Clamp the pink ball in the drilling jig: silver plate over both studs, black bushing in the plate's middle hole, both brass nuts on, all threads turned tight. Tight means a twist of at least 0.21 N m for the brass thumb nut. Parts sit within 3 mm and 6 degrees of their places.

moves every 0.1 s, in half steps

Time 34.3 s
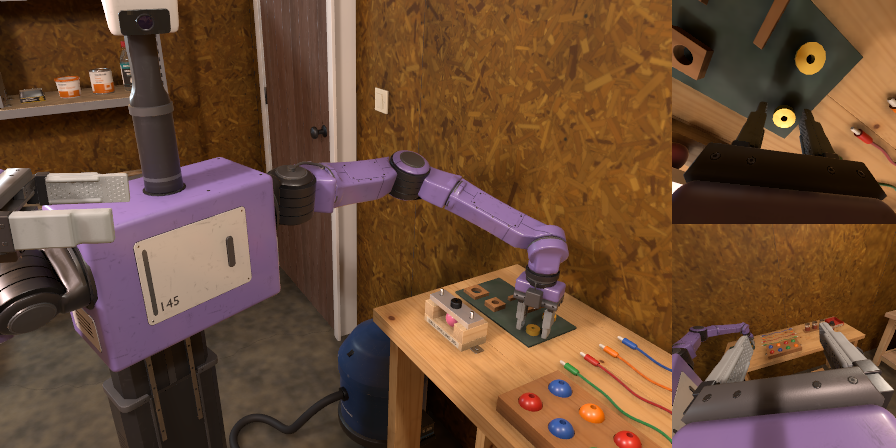C525 R454551364597507523523496403094e340604358 L613691504500600500580500440047e541606534

L500502500
hold
L498500499500500500460
L498500499500500500460
L500500500500500500464
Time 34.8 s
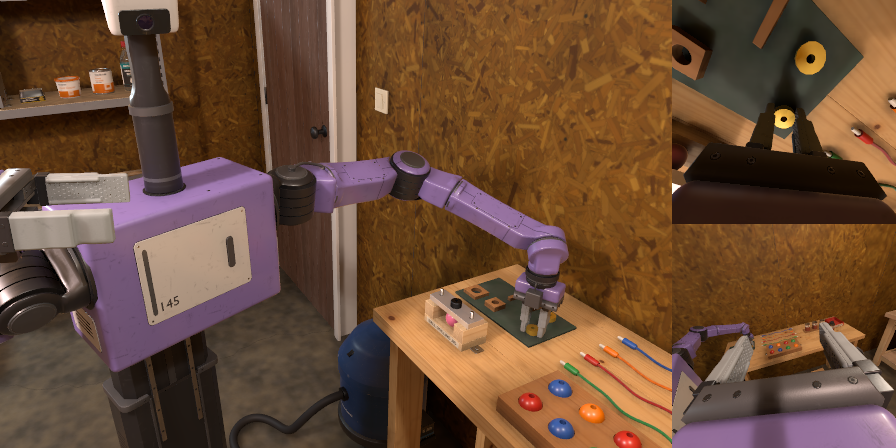C525 R454551364597507523523496403094e340604358 L613691504500600500580500439027e541606534

hold
L500496500
L500478500500496500500
L500456500501490498500
L500424500501470498500
L498398499500446500500
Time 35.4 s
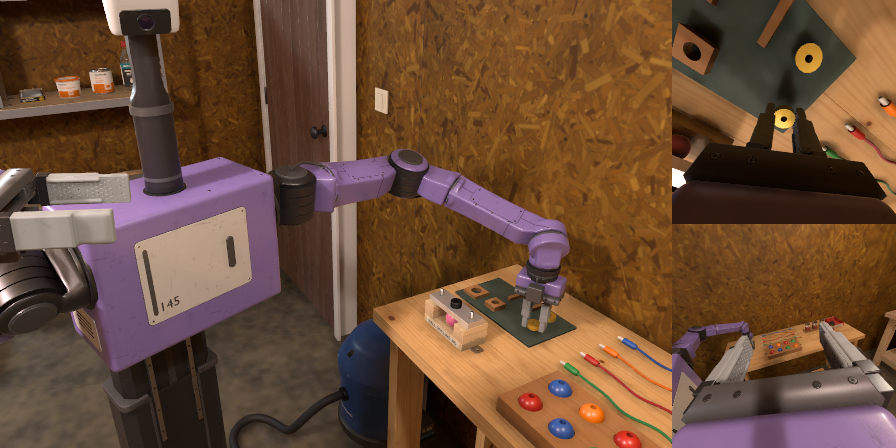C525 R454551364597507523523496403094e340604358 L613686504501600500583500444027e540605536

L488380498500422500500
L470378495500406500500
L438400491500400500500
L406428485499398502500
L380460481499402502500e437496568
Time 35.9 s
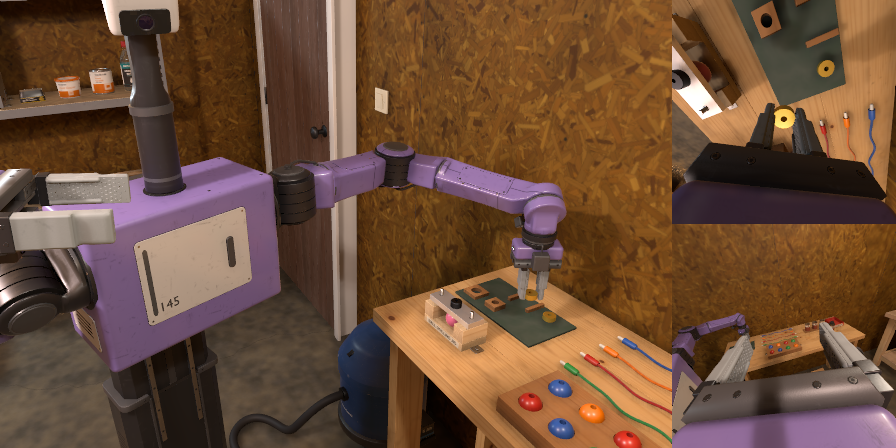C525 R454551364597507523523496403094e340604358 L606665502501600501600499498027e533602545

L369480478499406502500e432496565
L365492477499410502500e433496559
L371500477499416502500e436498551
L391502481499430502500
L416502486499446502500
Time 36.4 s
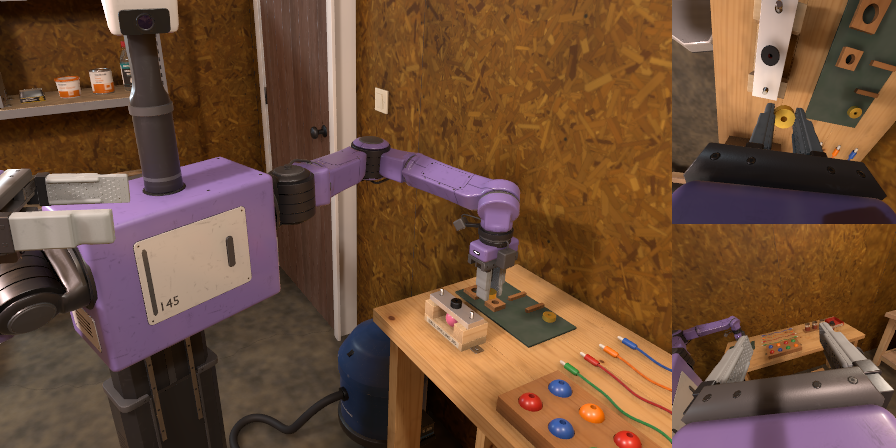C525 R454551364597507523523496403094e340604358 L584663499501600501587499550027e520602556

L446502492499466502500
hold
hold
hold
hold
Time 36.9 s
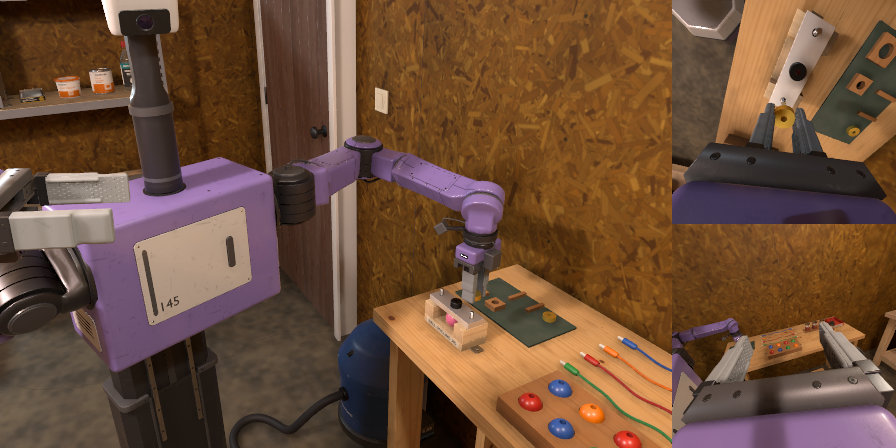C525 R454551364597507523523496403094e340604358 L575663497500600501575500566027e517602558

hold
L498518499500498500500
L498536499498494499500
L498546499498492499500
L498546499
L498540499
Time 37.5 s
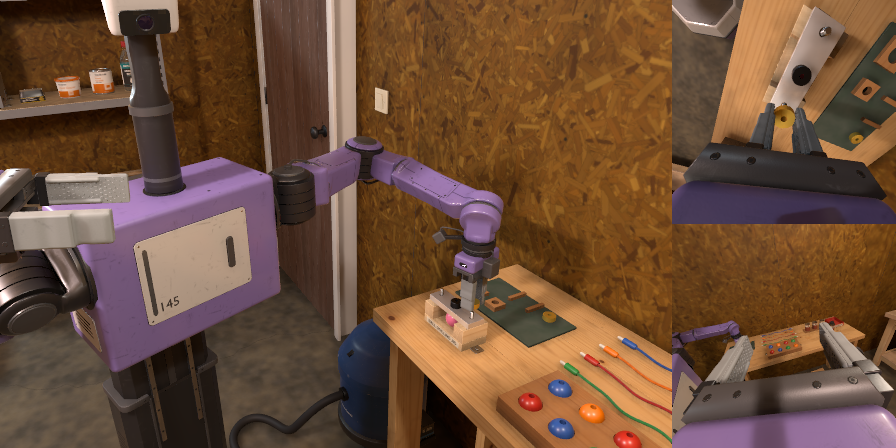C525 R454551364597507523523496403094e340604358 L575669497500600500573500568027e517603558

L498534499500506500500
L500522500500542500500
L500520500500584500500
L500520500501622503500
L502520501501644503500e507488498
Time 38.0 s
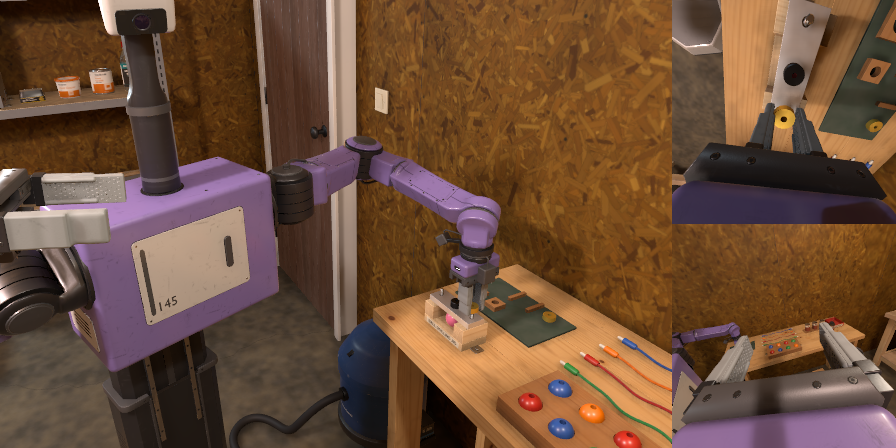C525 R453551364597507523523496403094e340604358 L575672497502600500591499541028e517603557

L501518498501654503500e507488498
Re498500499 L501514498501656503500e506484495
L498510499501656503500
L498500499502656501500
L498496499500656500500
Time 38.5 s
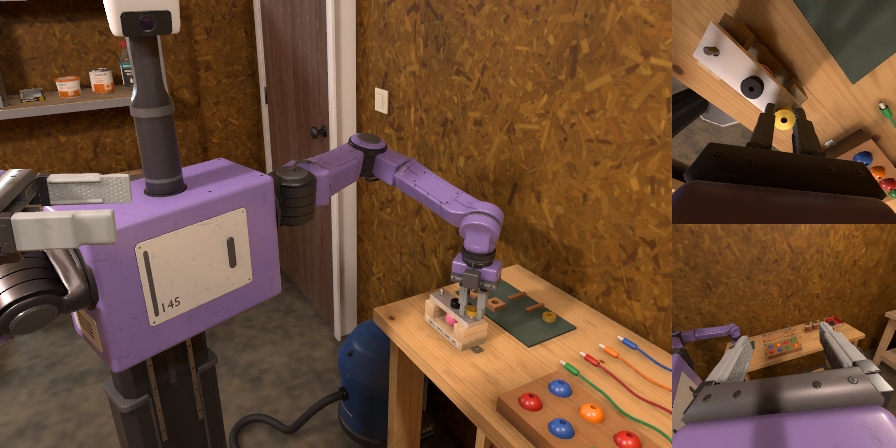C525 R455551364597507523523496403094e340604358 L575674497500600500583500444027e519601557

L498498499500656500500
L499498497500656500500
L499500497500656500500e503488497
L499500497500656500500
L498500499500656500500
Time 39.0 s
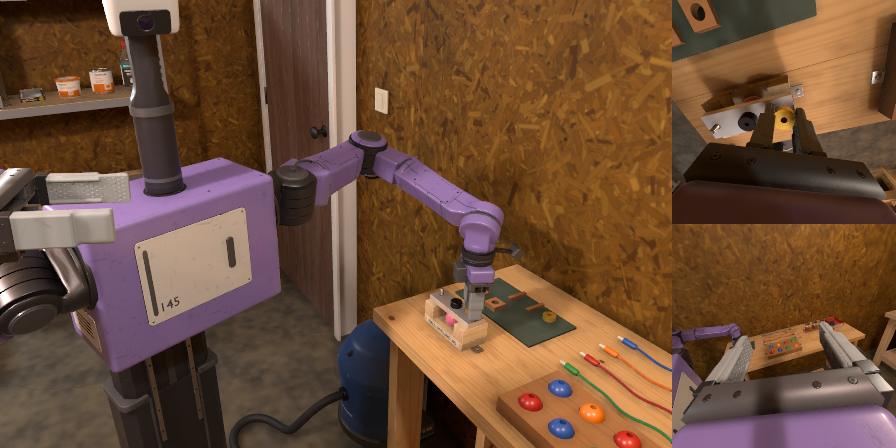C525 R454551364597507523523496403094e339604358 L575674497500600500504500400027e519599556

L498500499500656500500
L497498497500656500500
L496498499500656500500e501488498
L496498499500656500500
L496500499500656500500
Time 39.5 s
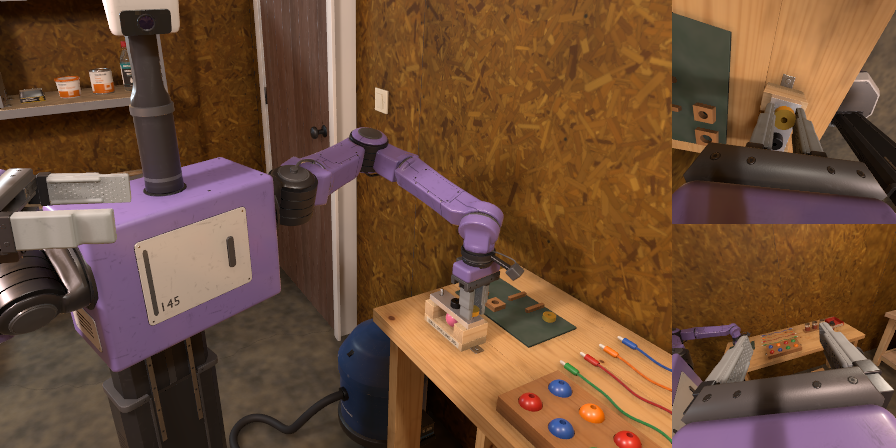C525 R455551364597507523523496403094e339604358 L575674497500600500411500455027e519597556

L496500499502656501500
L496500499502658501500
L496500499502658501500e503488497
L496498499499656502500
L496498499499656502500
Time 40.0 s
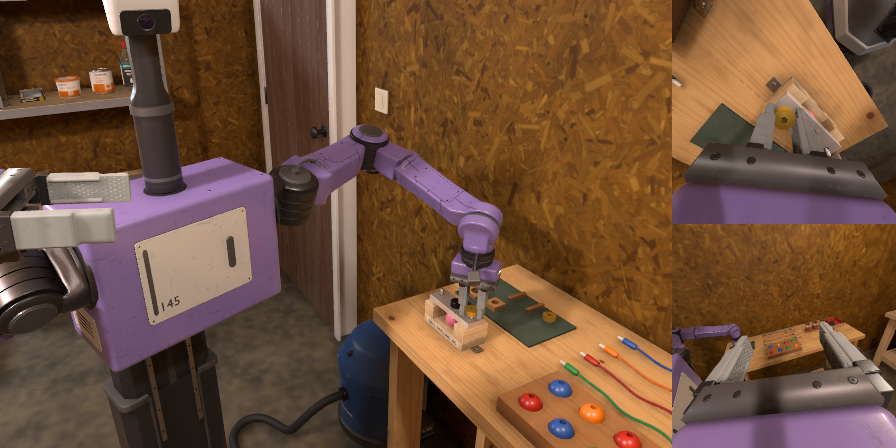C525 R455551364597507523523496403094e339604358 L575674497501600500417500555027e520595556

L496498499499656502500
L496498499500648500500
L496500499500610500500
hold
L496500499502530501500
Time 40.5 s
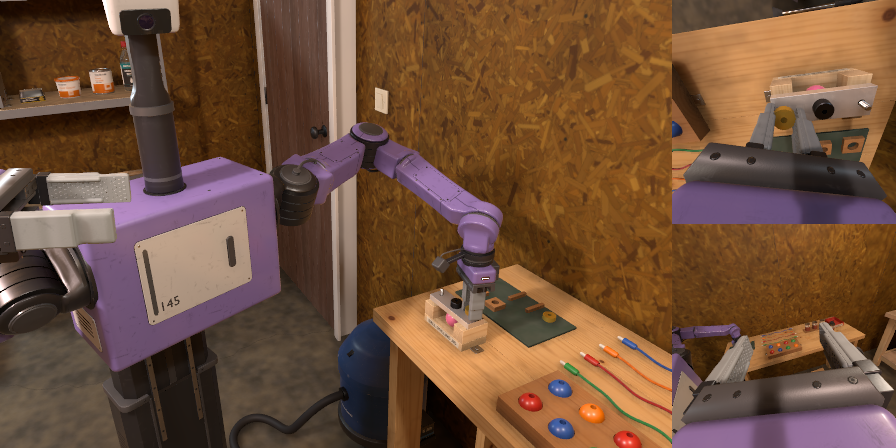C525 R455551364597507523523496403094e339604358 L575674497501600500487500599027e520595556

hold
hold
hold
hold
L496500499499488502510
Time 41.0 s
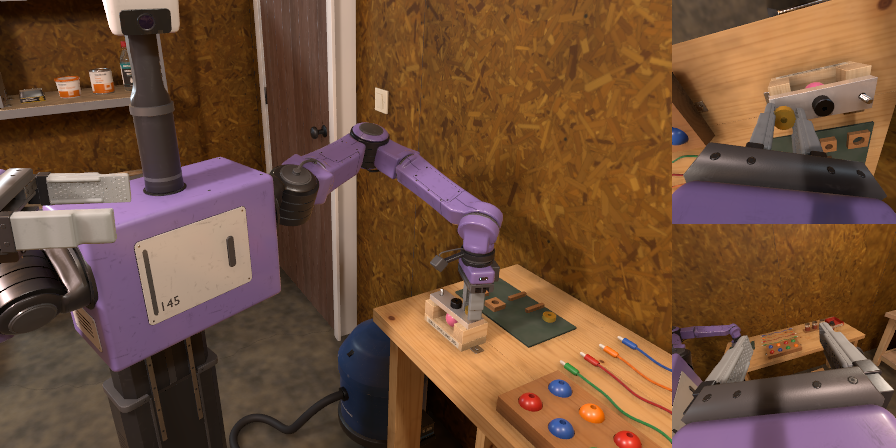C525 R455551364597507523523496403094e339604358 L575674497501600501492499600027e520595556

L496500499499470502500
L498498499500432500500e500498500
L502498501500394500500
L502500501500368500500
L503500499498354499500
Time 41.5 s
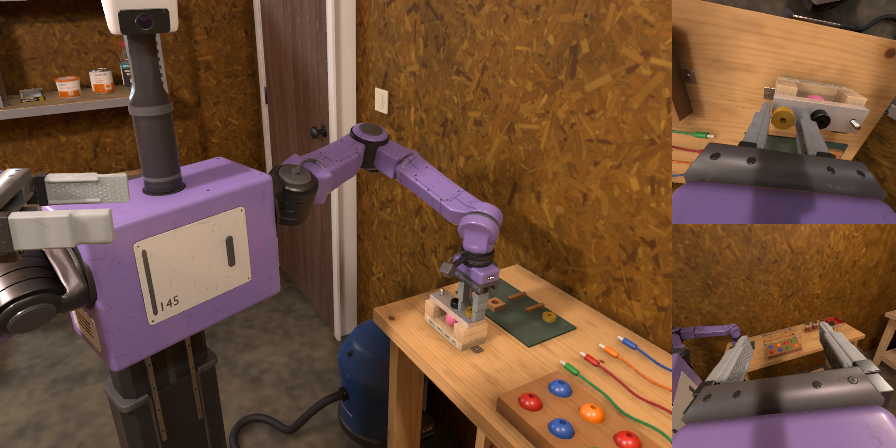C525 R454551364597507523523496403094e339604358 L575674497500600501449499586037e520595556

L501500498498348499500
L501498498500346500500e500504500
L500500500500346500500
L500500500500346500500
L500500500500346500500
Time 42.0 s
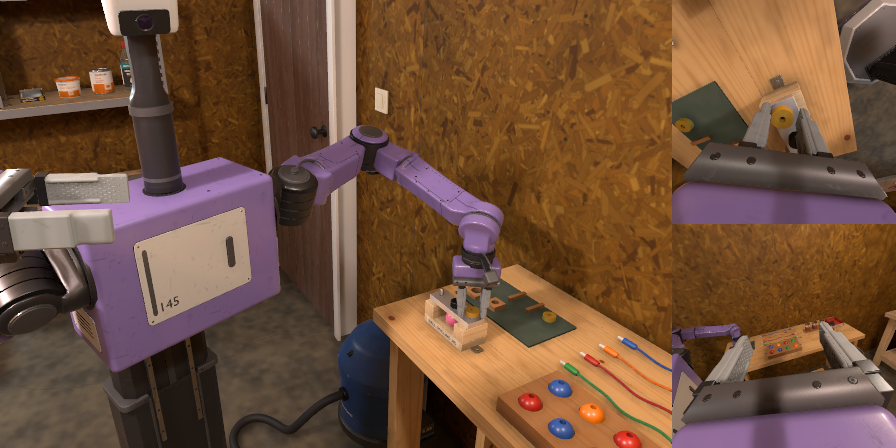C525 R454551364597507523523496403094e339604358 L575674497500600500401500512037e520596556

L502498501500346500500
L502498501500346500500
L502500501500346500500e500506500
L500500500500346500500
L500500500500346500500
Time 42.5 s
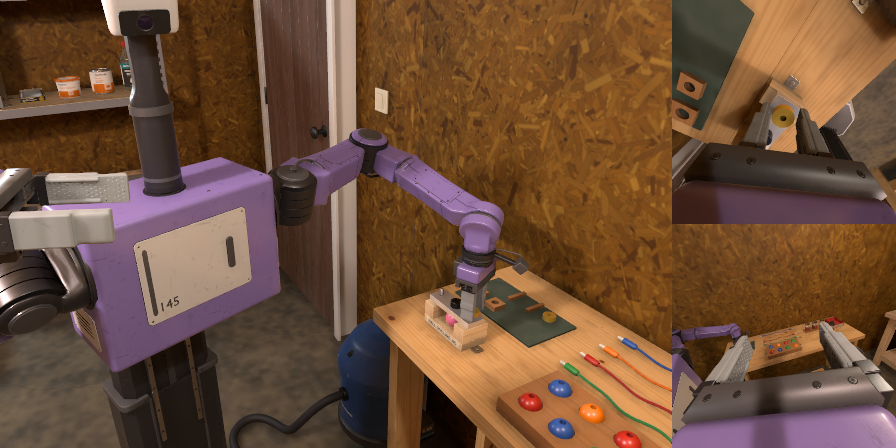C525 R454551364597507523523496403094e339604358 L575674497500600500447500415037e519598556

L500500500500346500500
L499500502500346500500
L499500502500346500500e498502499
L499500502500346500500
L499498502500346500500
